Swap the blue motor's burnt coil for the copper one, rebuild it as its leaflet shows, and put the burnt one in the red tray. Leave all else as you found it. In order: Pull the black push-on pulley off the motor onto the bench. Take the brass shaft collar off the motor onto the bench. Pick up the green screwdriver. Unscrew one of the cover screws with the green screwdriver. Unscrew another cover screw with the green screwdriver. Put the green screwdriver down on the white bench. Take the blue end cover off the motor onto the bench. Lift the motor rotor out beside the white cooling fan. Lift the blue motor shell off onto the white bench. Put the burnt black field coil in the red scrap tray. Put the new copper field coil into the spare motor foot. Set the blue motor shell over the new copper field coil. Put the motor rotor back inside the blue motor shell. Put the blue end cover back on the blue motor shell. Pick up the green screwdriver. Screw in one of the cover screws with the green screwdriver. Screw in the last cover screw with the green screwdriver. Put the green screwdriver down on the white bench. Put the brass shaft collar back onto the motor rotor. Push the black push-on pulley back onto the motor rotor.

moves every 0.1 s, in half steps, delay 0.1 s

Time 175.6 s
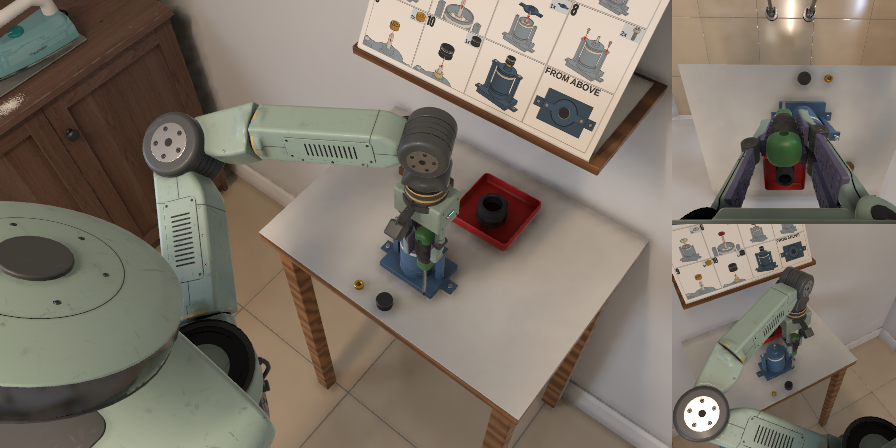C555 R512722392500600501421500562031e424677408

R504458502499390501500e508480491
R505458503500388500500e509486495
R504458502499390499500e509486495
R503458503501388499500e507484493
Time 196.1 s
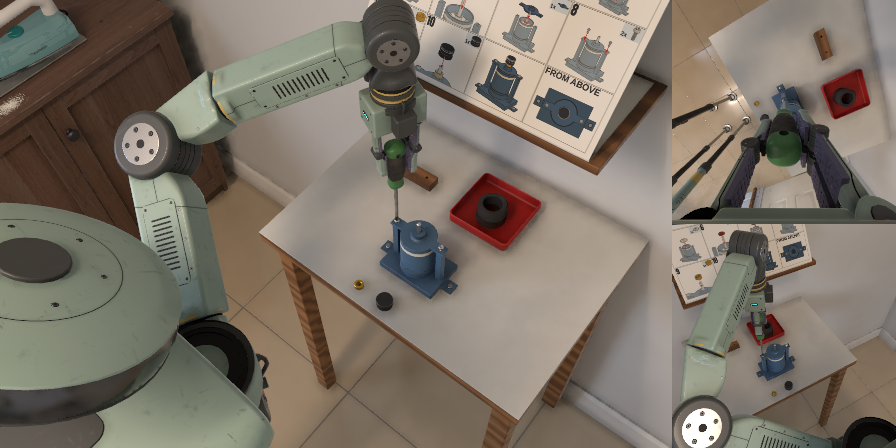C555 R502701418500600501598500521031e419673405

R501504501499620501500e510536520
R500504500499620501500e505522512
R500504500497620500500e497508503
R500504500499620501500e499504501
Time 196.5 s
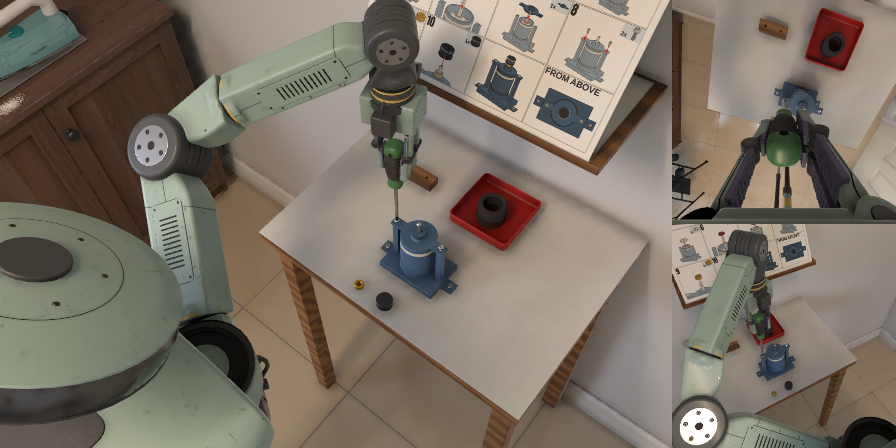C555 R502701418500600500581500441031e420677408

R500504500499622501500e499500499
R500504500499620501500e500500500
R500504500499622501500e500504503
R500504500499622501500e501500501
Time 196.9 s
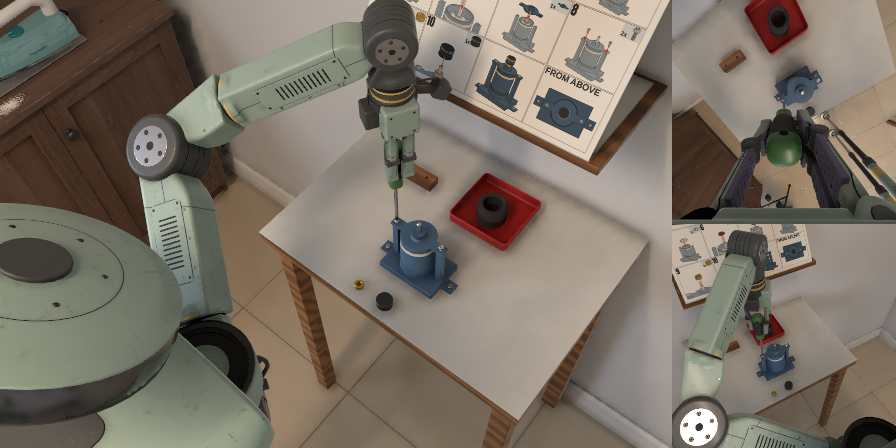C555 R502701418500600500508500400031e420677408

R500504500499622501500e503506503
R500504500499620501500e500502500
R500504500499622501500e500496497
R500504500499622501500e500500500
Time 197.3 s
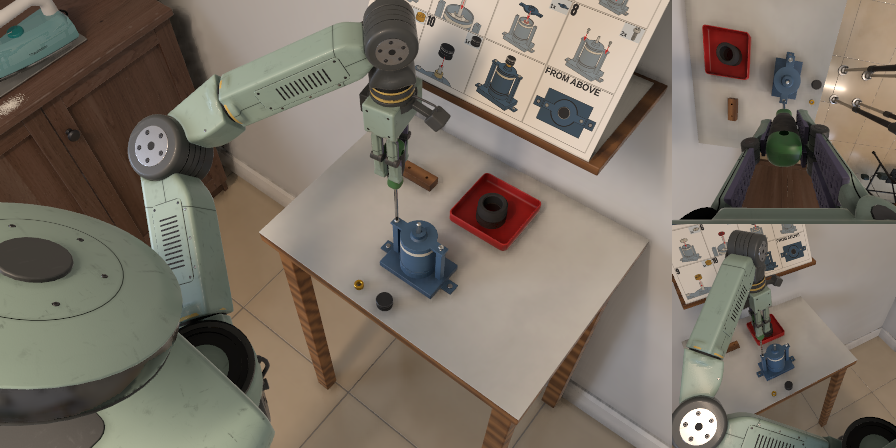C555 R502701418500600500430500429031e420677407

R500504500500622503500e500500500
R501504501500620503500e503506503
R501504501499620501500e501502501
R501504501499622501500e501502501
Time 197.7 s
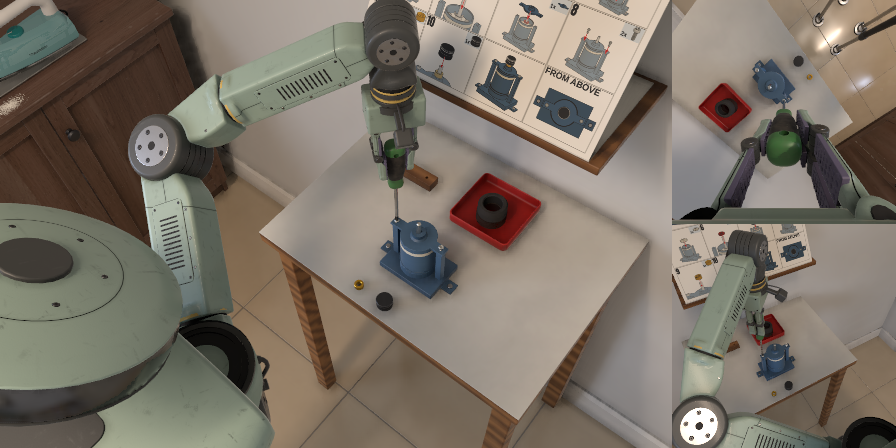C555 R502701418500600500400500507031e421677408

R500504500500622500500e499504501
R500504500500620500500e497500500
R500504500500612500500e499504501
R500504500500572500500
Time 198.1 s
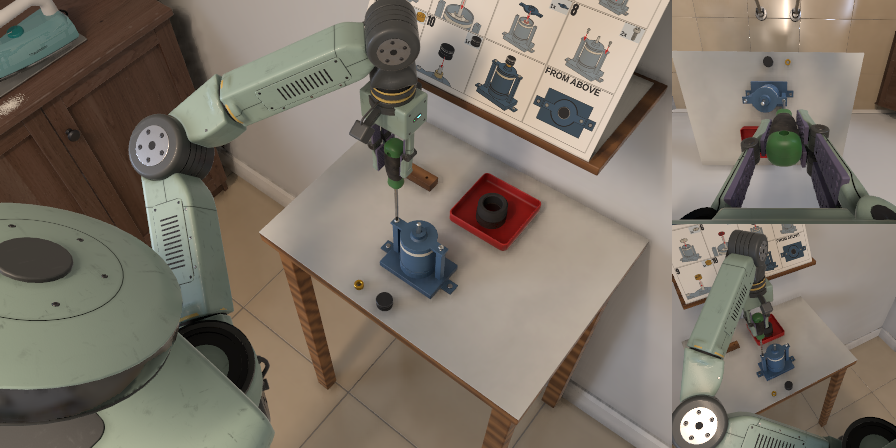C555 R502701418500600500431500572031e421677408

R501504501500532500500
R501504501
hold
hold
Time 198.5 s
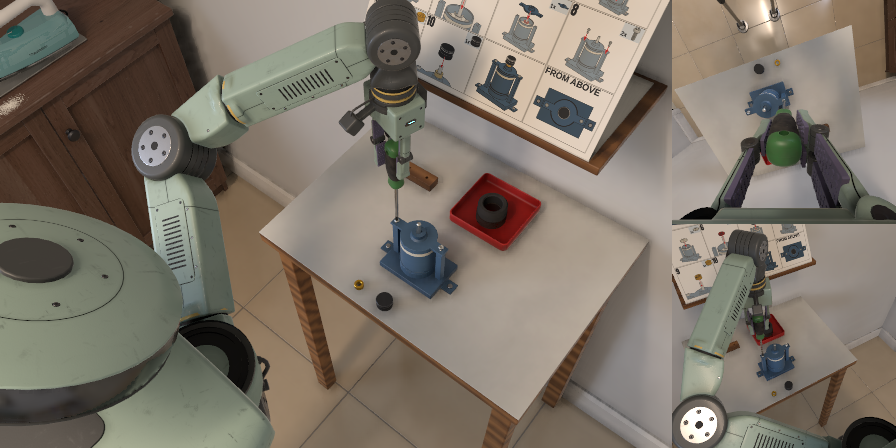C555 R502701418499600500449500586031e421678408

R500496500
R500490500500492500500
R500490500501454499500
R500494500501410499500
R500498500500386500500e485452471
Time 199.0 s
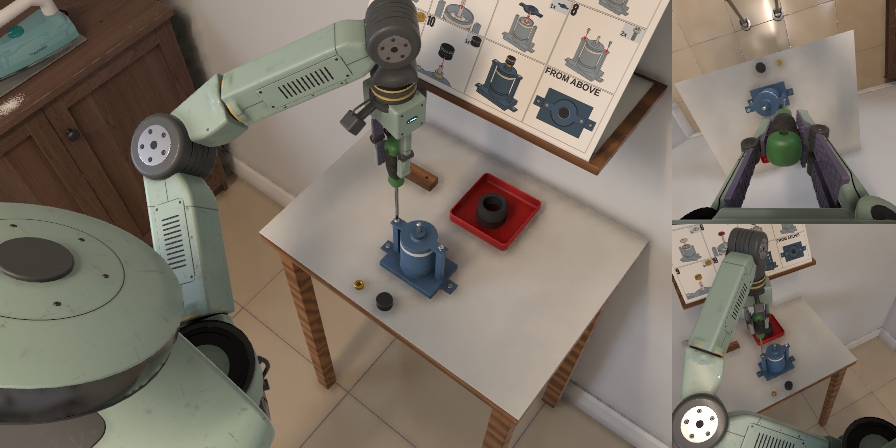C555 R502700418499600501432499573031e420674406

R501500499499380499500
R500500500501380499500e491472481
R500498500501382499500e497496497
R501498501501380499500e500500500
